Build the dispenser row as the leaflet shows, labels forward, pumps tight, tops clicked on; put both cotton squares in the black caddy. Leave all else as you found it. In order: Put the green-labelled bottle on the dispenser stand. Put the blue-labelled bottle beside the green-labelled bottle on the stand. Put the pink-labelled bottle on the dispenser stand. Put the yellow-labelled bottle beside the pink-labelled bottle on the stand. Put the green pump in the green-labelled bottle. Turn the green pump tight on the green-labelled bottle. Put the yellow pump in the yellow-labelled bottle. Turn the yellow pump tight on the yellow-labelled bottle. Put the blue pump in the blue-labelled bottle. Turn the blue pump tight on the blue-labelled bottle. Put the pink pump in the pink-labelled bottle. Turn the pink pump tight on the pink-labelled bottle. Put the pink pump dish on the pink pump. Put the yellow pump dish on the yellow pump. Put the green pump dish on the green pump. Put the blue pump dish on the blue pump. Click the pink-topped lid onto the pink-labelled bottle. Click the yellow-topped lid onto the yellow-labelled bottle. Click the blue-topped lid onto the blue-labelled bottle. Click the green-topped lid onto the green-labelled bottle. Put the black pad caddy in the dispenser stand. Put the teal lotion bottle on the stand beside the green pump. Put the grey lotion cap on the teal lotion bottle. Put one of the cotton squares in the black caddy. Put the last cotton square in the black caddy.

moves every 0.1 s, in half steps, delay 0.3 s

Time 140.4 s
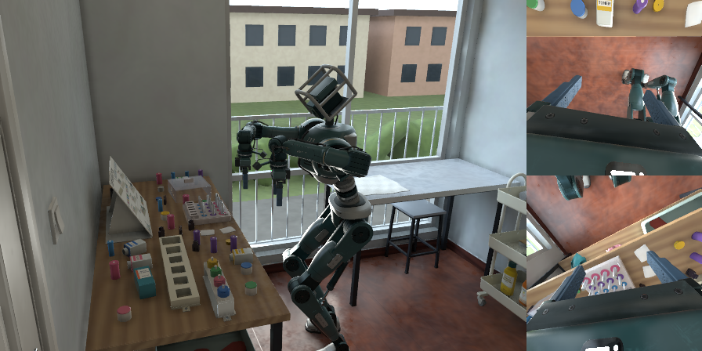C519 R480669716500600500507500400110e489624790 L515659640500600500493500600110e581609603

hold
R500496500 L500496500
R500484500e500484500 L500484500e500484500
R500468500e500468500 L500468500e500468500
R500456500e500458500 L500456500e500456500
R500448500e500452500 L500448500e501452502
R500452500e500454500 L500452500e501454502
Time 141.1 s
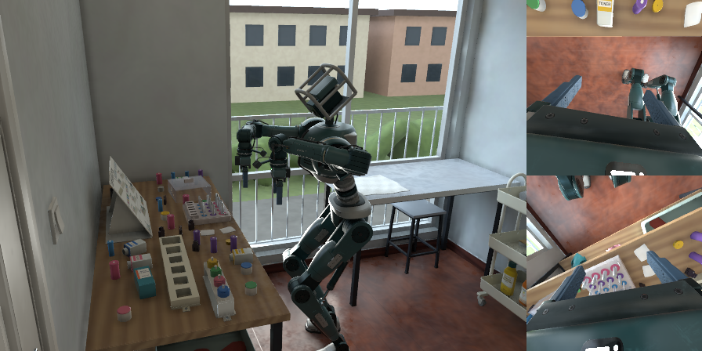C519 R480667716500600500507500400110e489623790 L515656640500600500493500600110e581608603

R500460500e500460500 L500460500e500460500
R500460500e500462500 L500460500e500460500
R500462500e500460500 L500462500e500460500
R500460500e500460500 L500460500e500460500
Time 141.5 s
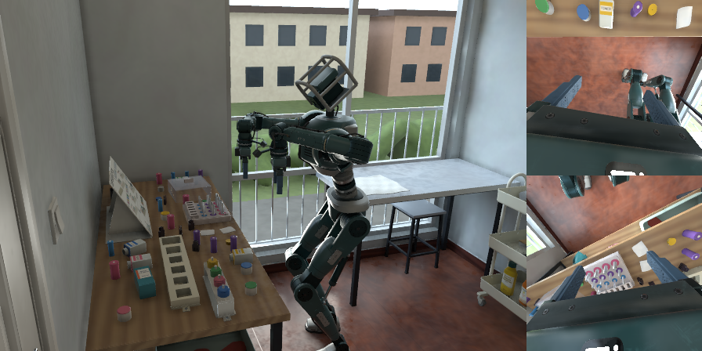C519 R480656716500600500507500400110e489613790 L515646640500600500493500600110e581598603

R500460500e500460500 L500462500e500462500
R500464500e500462500 L500464500e500462500
R500472500e500468500 L500472500e499468498
Re498480501 L500486500e498480497
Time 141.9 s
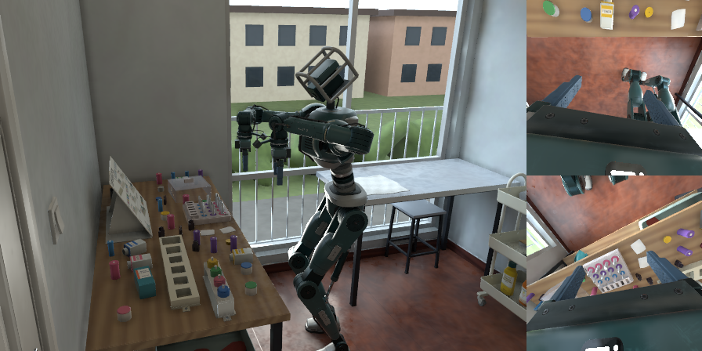C519 R480647716500600500507500400110e489604790 L515637640500600500493500600110e581589603

Le499494498
hold
R500498500
hold
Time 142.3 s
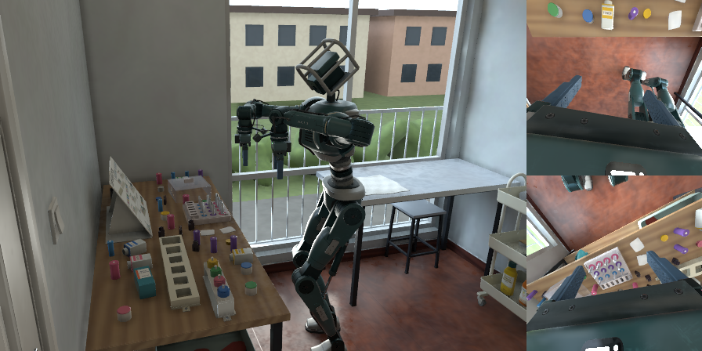C519 R480642716500600500507500400110e489597790 L515632640500600500493500600110e581582603

L500498500
hold
L498502497501500502500
L494504494502498503500
L489506490503498505500
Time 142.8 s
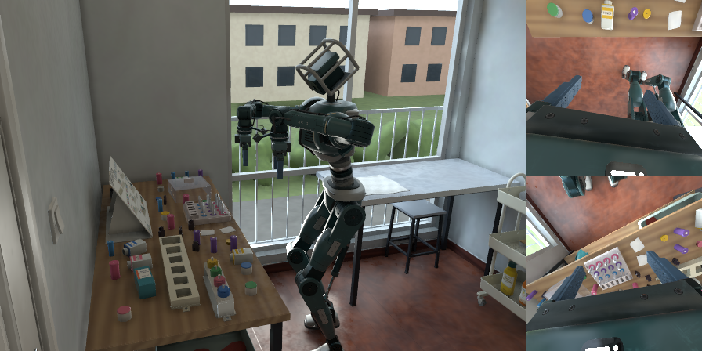C519 R480643716500600500507500400110e489597790 L515632640500600500493500600110e581583603

L488508489503500505500e500532493
L483512489504500507500e497540492
L478514488505500508500e496540493
L472516490505502508500e488544493
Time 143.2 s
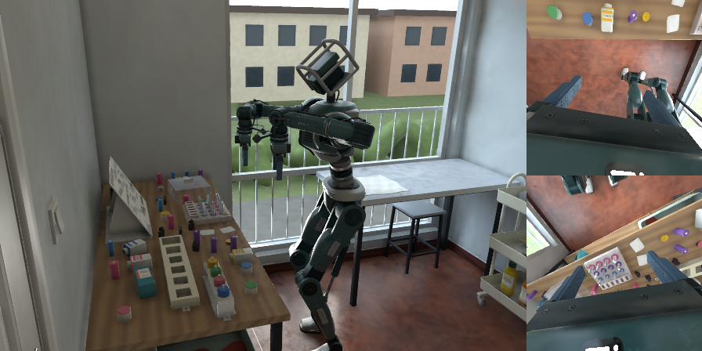C519 R480643716500600500507500400110e489597790 L514633639498600501492498600110e581585602

L468518495504504507500e478550493
L464520500504506507500e471550492
L458520506503508508500e469550496
L453516512499512510500
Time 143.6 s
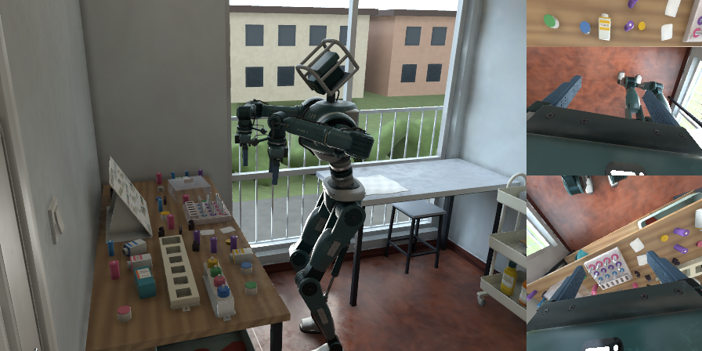C519 R480642716500600500507500400110e489597790 L509636636492600506493494600110e580594600

L450514515497514509500e449548502
L447510518495514508500e452514503
L449502521493514507500e447500506
L450498523489516509500e444500510
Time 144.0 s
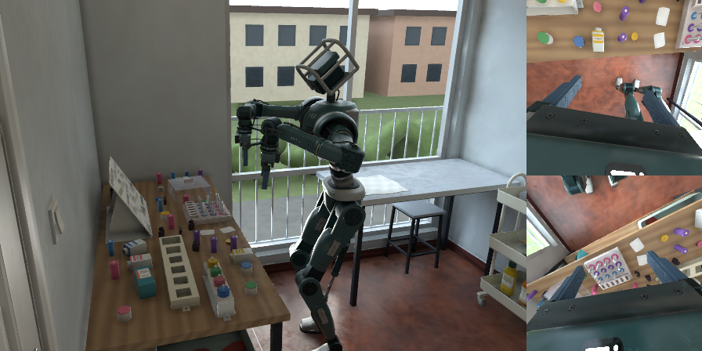C519 R480642716500600500507500400110e489597790 L500640637487599508501492600110e572606600

L452496522488516508500e447500510
L455492519488514508500e454496511
L460490519488514508500e459492510
L468490516487512506500e462490511
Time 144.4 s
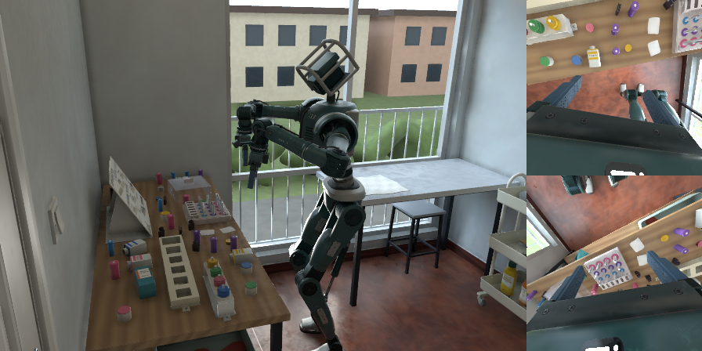C519 R480643716500600500507500400110e489598790 L489641642482598504513498599110e560609601

L474490512489508505500e470490510
L479490509492506505500e480490506
L487496506495504503500e489490502
Le494496502
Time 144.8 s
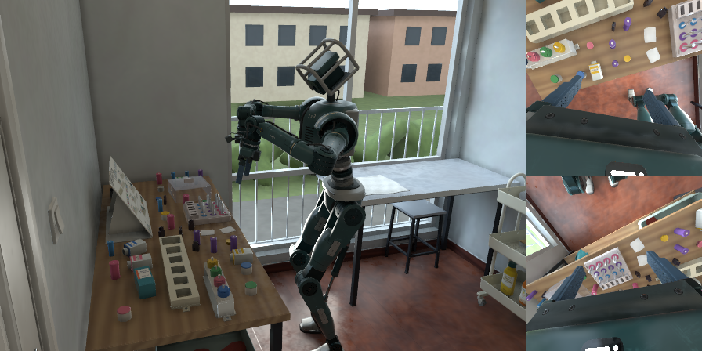C519 R480643716500600500507500400110e489598790 L480639646477597497523508597110e550607604

L498496501
hold
hold
hold
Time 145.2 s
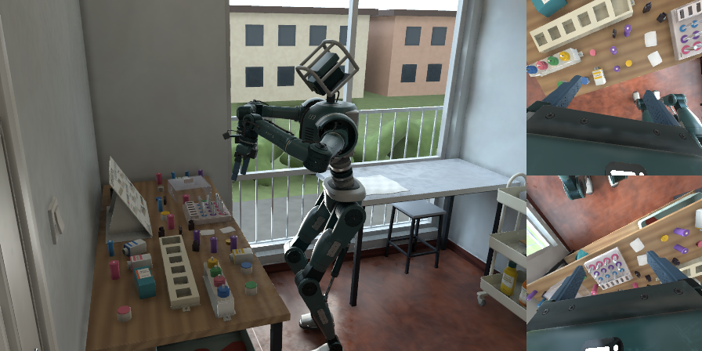C519 R480643716500600500507500400110e489598790 L477638647475597494525513596110e547605605

B504498498
B514491492
B527482484
B537475478
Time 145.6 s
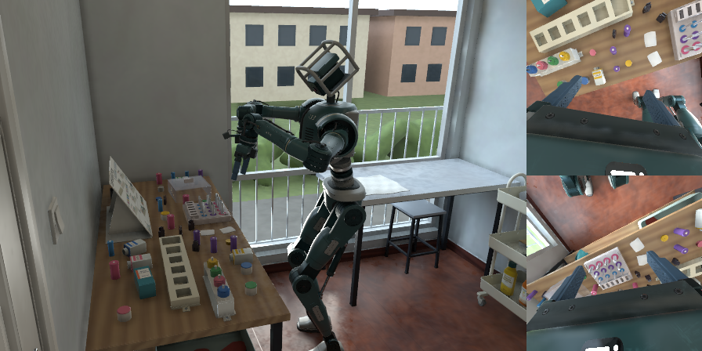C519 R480642716500600500507500400110e489598790 L477638647475597494525513596110e547605605

B540473476
B537476478
B528482483
B514491491
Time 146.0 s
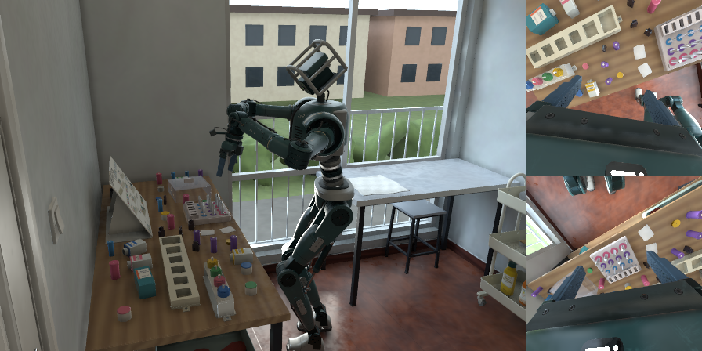C519 R466643729500600500502500400110e480598799 L460638660475597495530513594110e531605612

B508495495
B515491491
B529484483
B540478477
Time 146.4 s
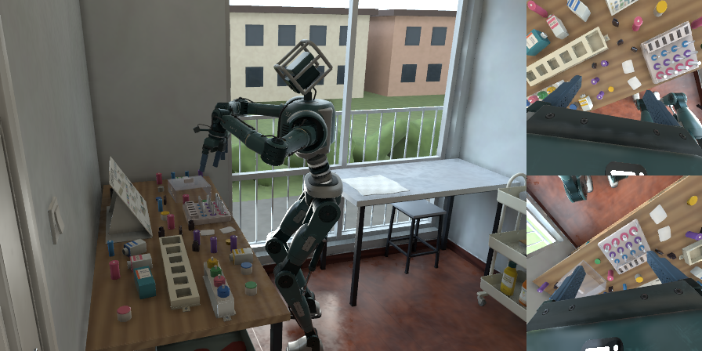C519 R455643740501600500498500400110e471598812 L445638672475597496534513593110e512605623

B542476476
B536479480
L505498497 B526485486
B511494493
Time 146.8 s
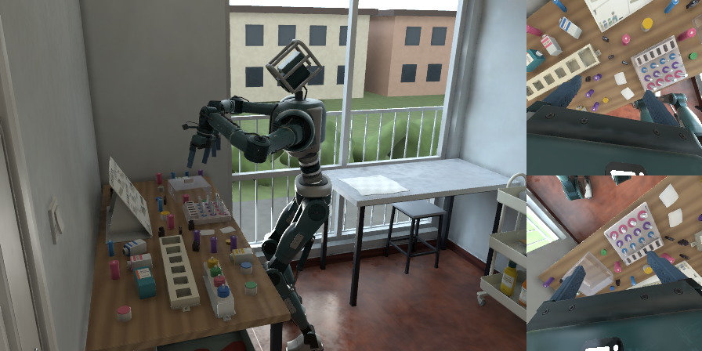C519 R444643751500600500493500400110e463598822 L432638683474597497538513591110e496605631

hold
hold
hold
hold
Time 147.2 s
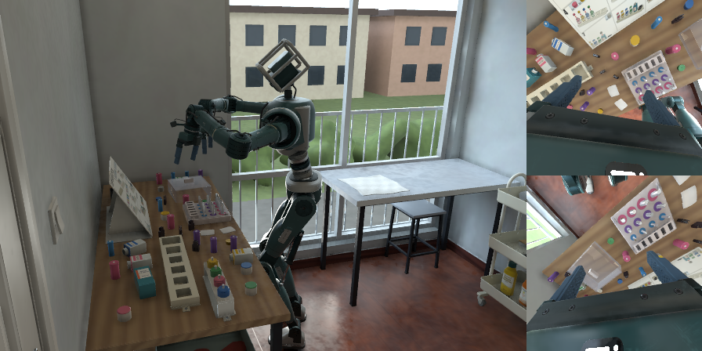C519 R433643763501600500489500401110e455598834 L417638696475597498543513590110e479605641

hold
hold
hold
R500510500e500510500 L500510500e500510500
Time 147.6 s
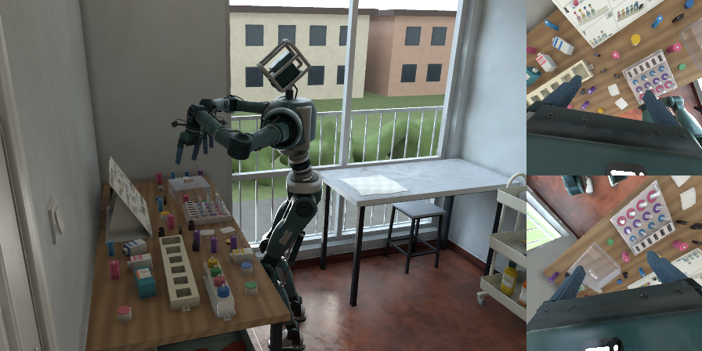C519 R434643762500600500489500401110e456598833 L418638695474597498542513590110e480605641

R500528500e500526500 L500526500e500526500
R500542500e500540500 L500542500e500540500
R500550500e500548500 L500550500e502546499
R500550500e500548500 L500550500e502546499
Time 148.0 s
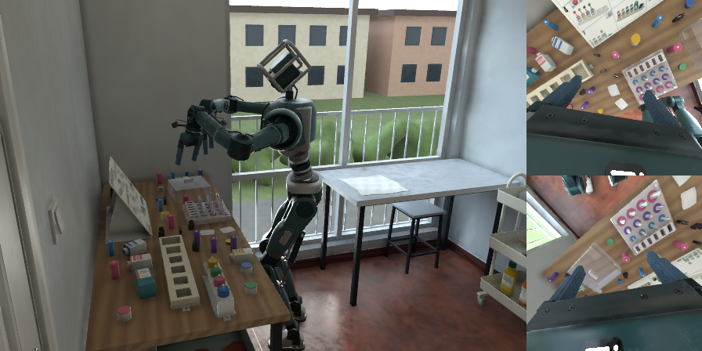C519 R434644762500600500489500401110e456599833 L418639695474597498542513590110e479606641

R500544500e500546500 L500544500e500546500
R500530500e500536500 L500530500e498538501
R500514500 L500514500
hold
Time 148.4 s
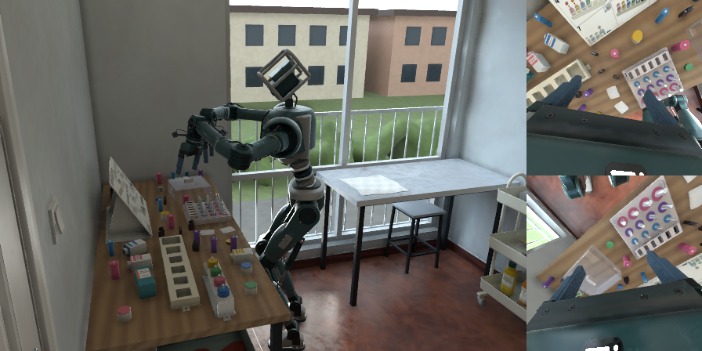C519 R434655762500600500489500401110e455609833 L418650695474597499542513590110e480615641

R500500500 L500500500
hold
hold
R493500514500512500460
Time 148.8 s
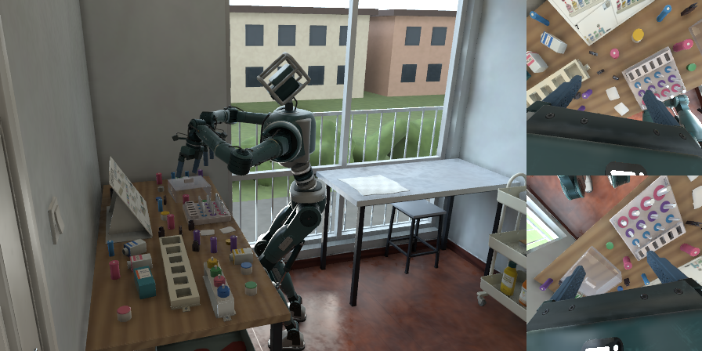C519 R434658762500600500489500401110e455613833 L418653695474597499542513590110e479620641

R482500531499526503460
R466500558499550503460
R452500581498572504460
R446500592496580505500
R445502595496582505500
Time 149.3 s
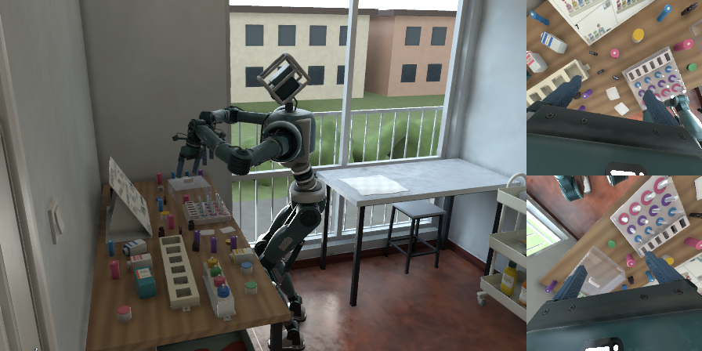C519 R432658765499600500480500402099e456613836 L418653695474597499542513590110e479620641

R443500599496586505500
R440500603495588503500
R439500604493590504500
R443504596493586504500
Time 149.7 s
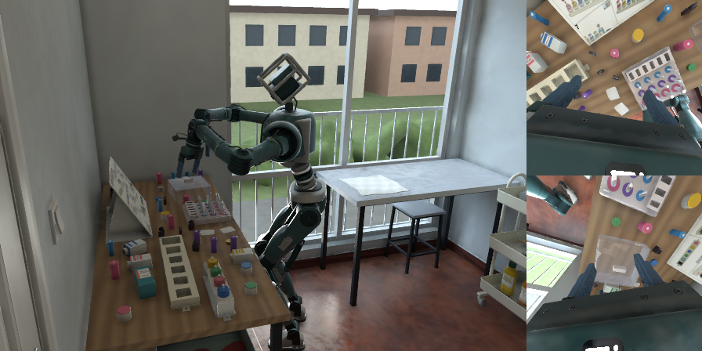C519 R421658785496600499429497429063e460614849 L418653695474597499542513590110e479620641

R446518592493588504500
R448538586491590504500
R457562573489588505500
R464580562489586505500
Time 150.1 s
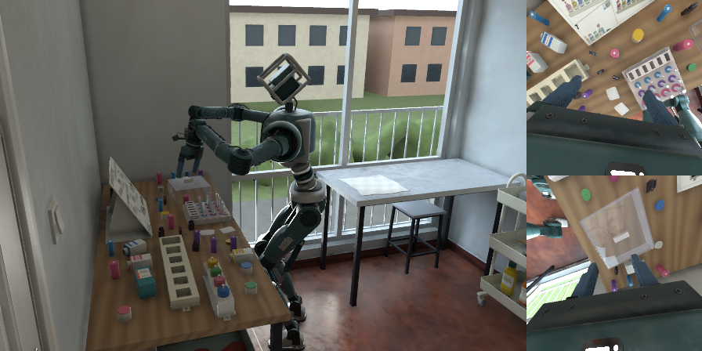C519 R409658804493600498402493481059e465614860 L418653695474597499542513590110e479620641

R467592555488588503500
R466596558488590503500
R468592554488586503500
R471582547488576503500
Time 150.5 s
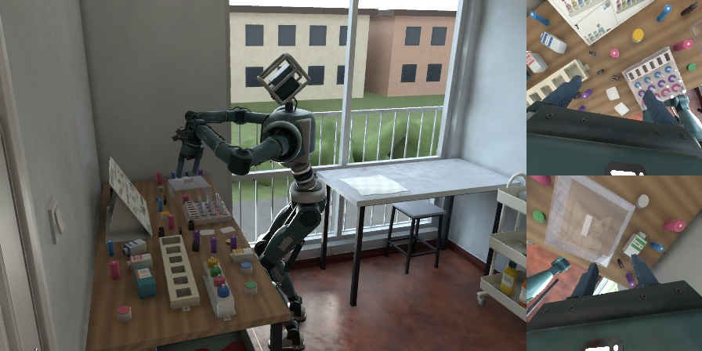C519 R398670823488599497416492553059e468621865 L418653695474597499542513590110e479620641

R477562534491554504500
R484540523494534502500
R492518510497516502500
R498508504
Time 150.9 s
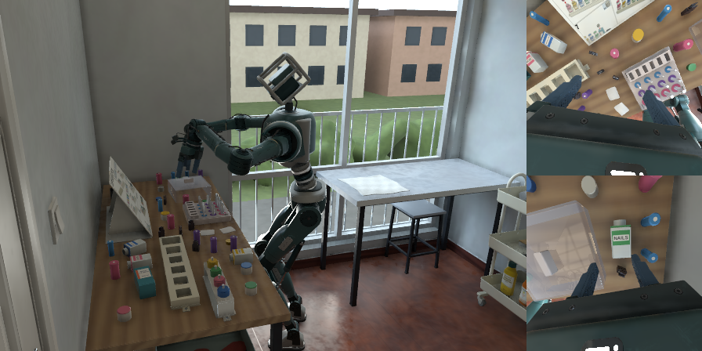C519 R391690835485599497465498593059e469631865 L418653695474597499542513590110e479620641

hold
hold
hold
R499508498500498500500
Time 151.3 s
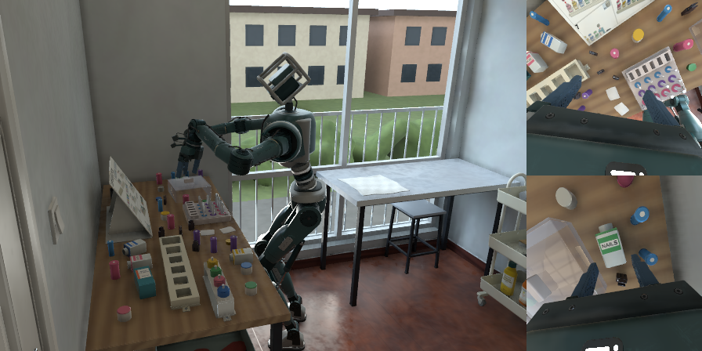C519 R389696838483598496480500598059e469634864 L418653695474597499542513590110e479620641

R499518498502496499500
R498530497502492499500
R497536495500492500500
R495540496500494500500
R494538499
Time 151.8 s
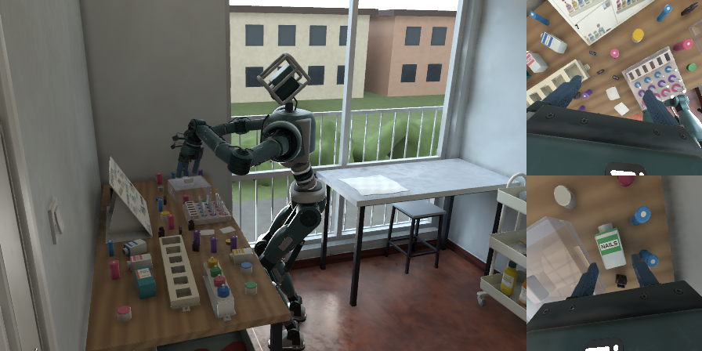C519 R389698838483599496478500598059e469634863 L418653695474597499542513590110e479620641

R494536499
R494532499
R496524498
R499516498
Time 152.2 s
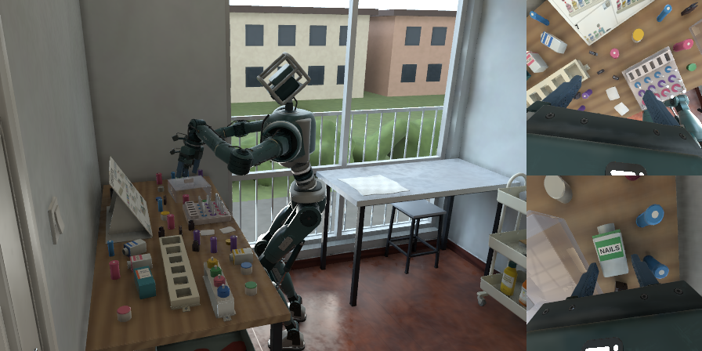C519 R388706837484599496474500597059e468638860 L418653695474597499542513590110e479620641

R498508501
hold
hold
hold
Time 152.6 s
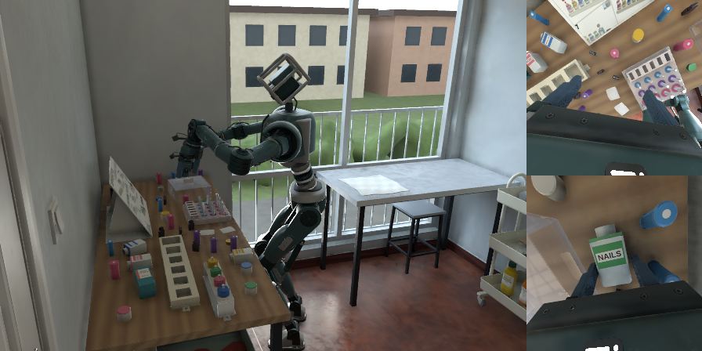C519 R387712837484599496474500597059e467641858 L418653695474597499542513590110e479620641

R500500500500500500471
hold
hold
hold
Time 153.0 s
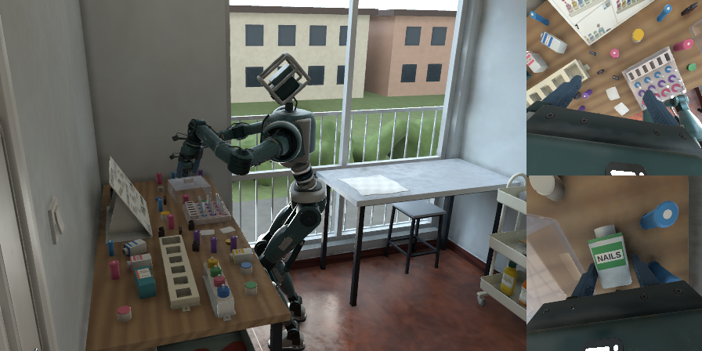C519 R387712837483599496474500597059e467641857 L418653695474597499542513590110e479620641

hold
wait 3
R500490500 L500500514505492497460
R502476499 L499498532513480494460
R502454496497496502500 L499496558521464489461
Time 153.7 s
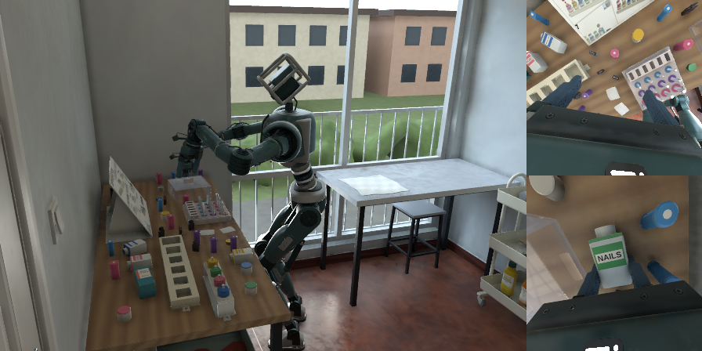C519 R387712837484599496474500597045e467641857 L418653695474597499542513590110e479620641

R505432490494490502500 L499496579530448483500
R509412477488482503500 L498494597534438475500
R518398465482474505500 L500492607536432472500
R522390460478468510500 L500492607533432469500e449502550
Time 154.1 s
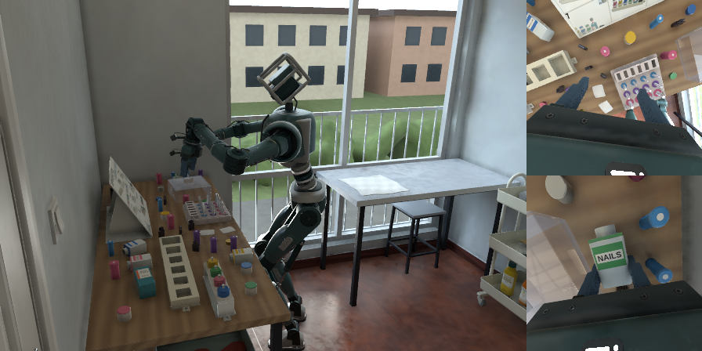C519 R387705836483598494472501596045e468638860 L418652704480598506524499597083e475621644

R524384456476464511500e522464538 L498492604530434466500
R523384454477464512500 L498490599527436464500
R523384451477464515500 L499490598524438460500
R531398442474464519500 L499490598523440459500
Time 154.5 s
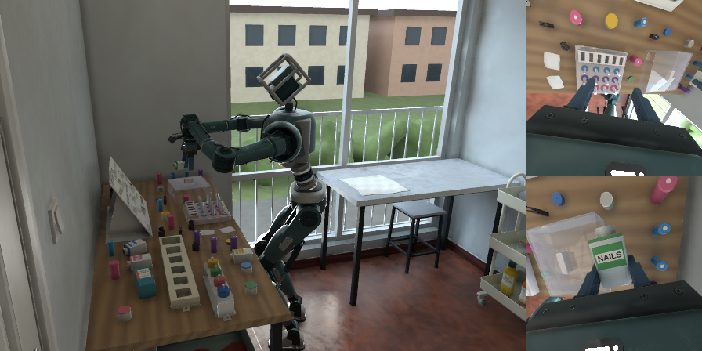C519 R391682829480595477453511587045e471632868 L418651727494597524472476593066e463622654

R540412429474464522500 L499490601521440455500
R549444411476466522500 L499490598517442453500
R558476398476468522500 L498490592513446454500
R561502396476470525500 L497492566509462466500
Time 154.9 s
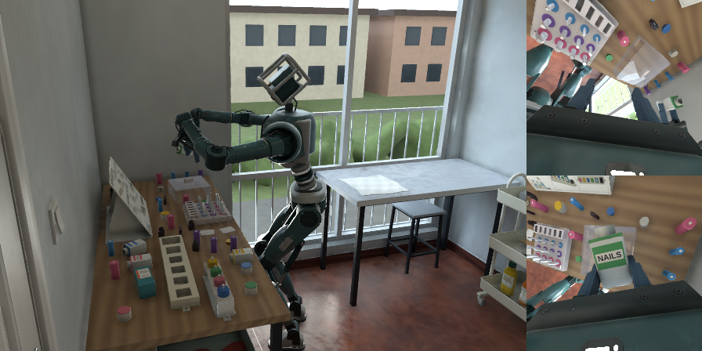C519 R397659817477586455429517569045e475626874 L417648748508591541426477564066e454624666

R561516396477472527500 L499496543506478480500
R557530401477474527500 L500498519
R551540412479476526500 L500500507502498499500
R539538434483482521500
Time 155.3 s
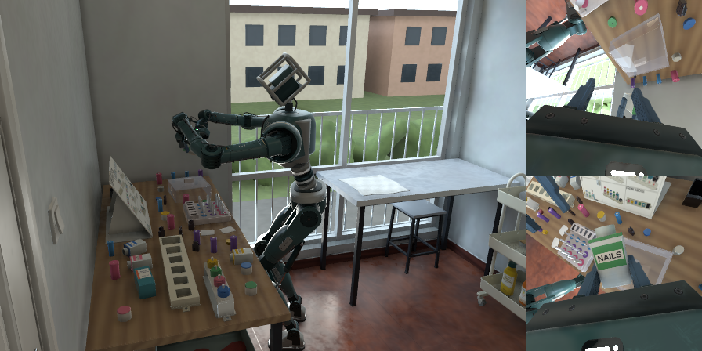C519 R410655796475573436413512547045e479631877 L417647766518583553406499534066e448626677

R525526458490490514500
R513512480495496508500
hold
hold
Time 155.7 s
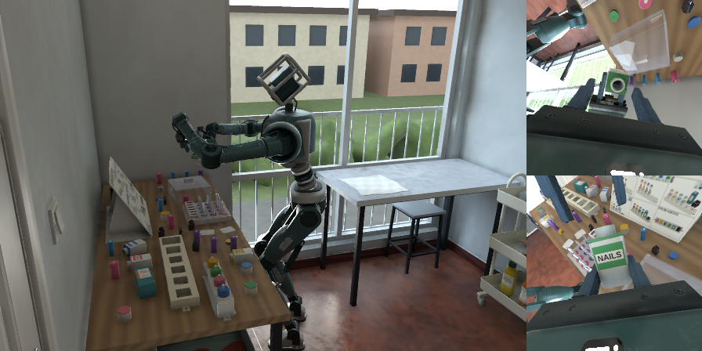C519 R419662779475559423405502532045e482641877 L417647767518582554405500532066e447626679

hold
L500504504
L503510508
L504518517e499504506
L505526523e498508508
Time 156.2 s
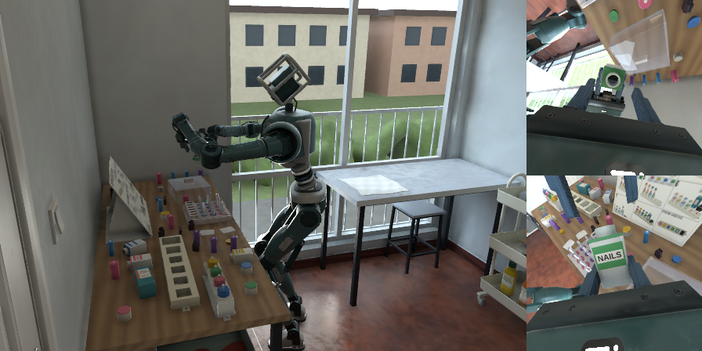C519 R420663777474557422405500531045e483643876 L417647767518582554405500532066e448626679

L506530524e498512511
L507532522e498510508
L507530522e500514507
L509528521e499518510
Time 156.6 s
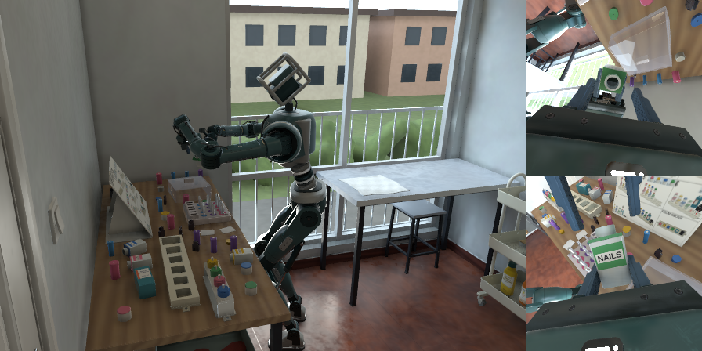C519 R420663777474557422405500532045e483643876 L418650771518582555405500532066e447627680

L505522516e500514507
L503514508e499504503
L499506503
hold
